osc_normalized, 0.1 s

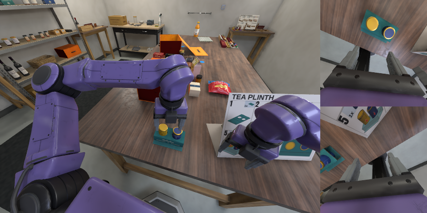R 347 -163 142, 0 0 -100, -34 -94 0, 75. L 355 80 186, 0 0 -100, 35 -94 0, 75. Base. Camera 126 28 523, 66 25 -71, 35 -94 0

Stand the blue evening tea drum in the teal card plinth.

done
